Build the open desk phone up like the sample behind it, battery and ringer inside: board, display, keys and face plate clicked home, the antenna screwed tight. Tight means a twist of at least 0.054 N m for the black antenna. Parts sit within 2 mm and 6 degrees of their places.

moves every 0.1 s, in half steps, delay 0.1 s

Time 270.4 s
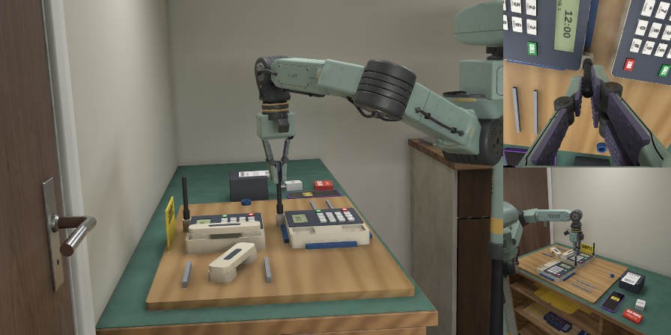C511 R512575624500600500402500481009e561523549

R498500499500500500497
hold
hold
R498500499500532500500
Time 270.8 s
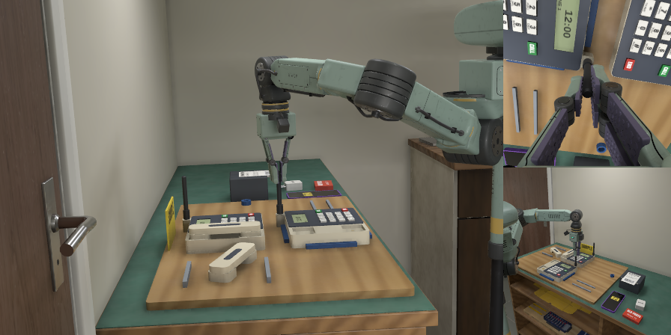C511 R512575624500600500402500481008e561523549

R498500499500566500500
R500500500500594500500
R500500500501606503500
R498500499502586501500e488534497
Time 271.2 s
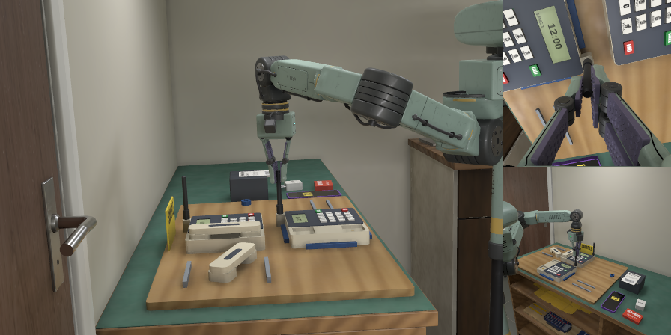C511 R512575624500600500409500540008e559528548

R498500499500558500500
R498500499500544500500
R498500499500540500500
R498500499500540500500
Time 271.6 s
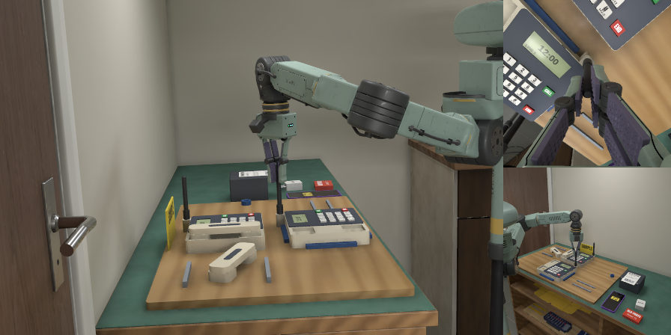C511 R512575624500600500428500569008e557532548

R498500499499544502500
R498500499502572501500e503496499
R498500499502600501500
R498500499500616500500e503492499
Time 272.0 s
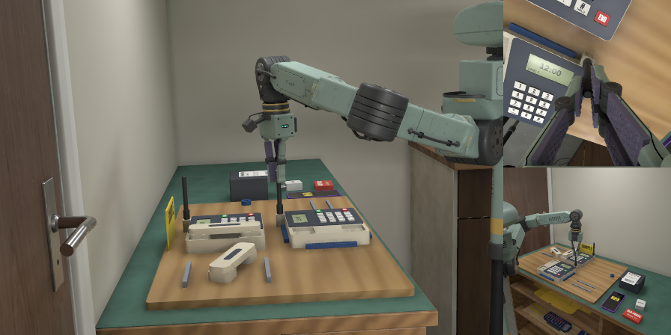C511 R512575624500600500475500597008e557533548

R498500499500620500500
R498500499500620500500e503494499
R500500500502618501500e503498499
R500500500502618501500e503498499
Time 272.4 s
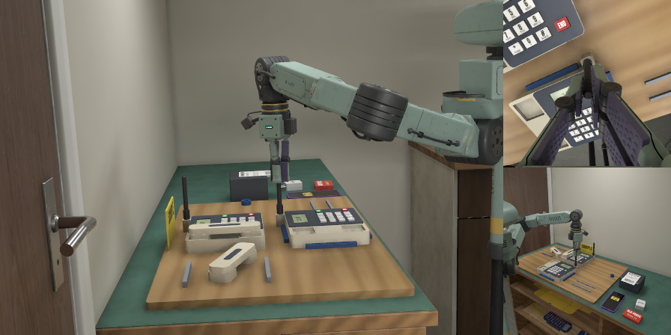C511 R512575624500600500559500581008e557532548

R498500499500620500500e500500500
R498500499500620500500e503494499
R498500499500620500500e503494499
R498500499500620500500
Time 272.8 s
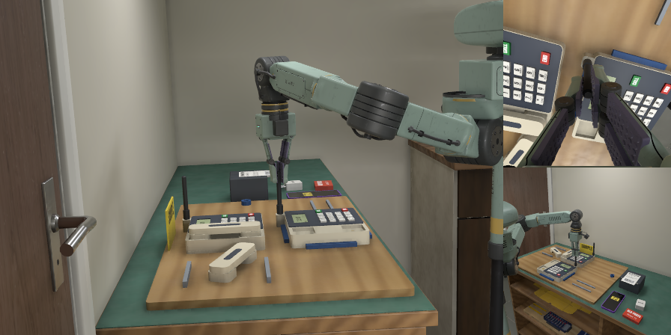C511 R512575624500600500598500518008e557532548

R498500499500620500500e500498500
R498500499502620501500
R498500499502620501500e505492498
R498500499500620500500
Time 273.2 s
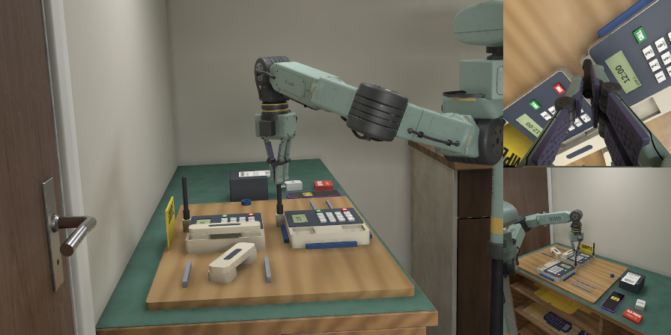C511 R512575624500600500576500435008e557533548

R498500499499620502500e497506501
R498500499499622502500e500498500
R498500499499620502500
R498500499500620500500e502494501
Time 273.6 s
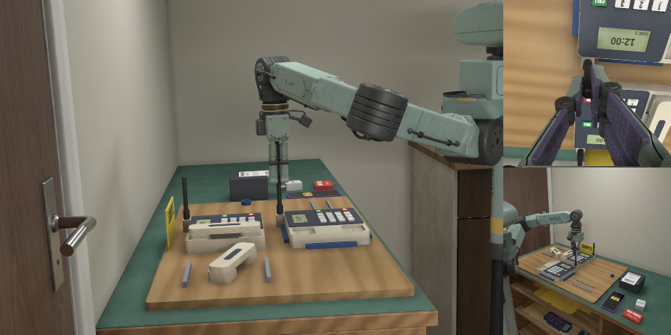C511 R512575624500600500499500400008e557533548

R497500501500616500500
R497500501499592502500e497506501
R497500501499562502500
R496500500500532500500
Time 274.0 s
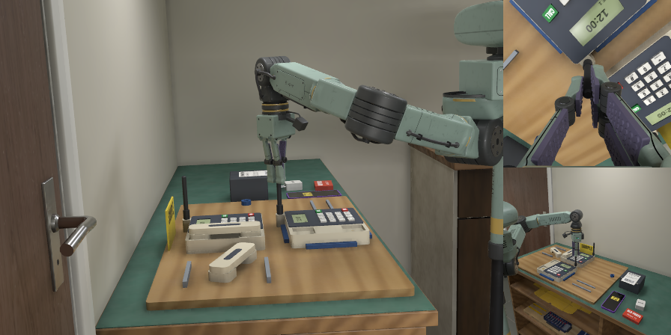C511 R512575624500600500431500427008e556534548

hold
hold
R497500501501500503500
hold
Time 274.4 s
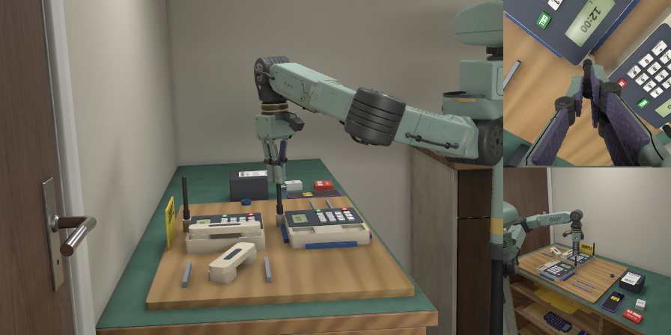C511 R512575624501600500425500434008e556535548

hold
R500500500500500500500
hold
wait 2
R500500500500500500509
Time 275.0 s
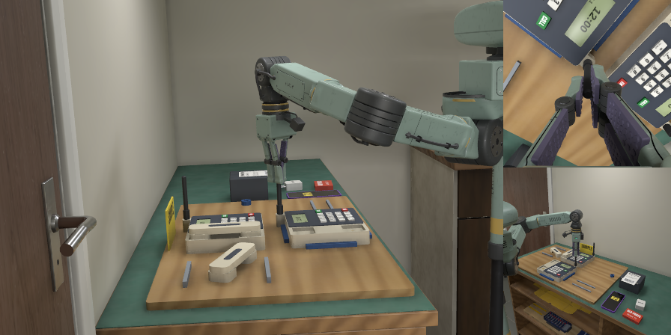C511 R512575624500600500424500435008e556535548

hold
hold
hold
R500500500500496500500
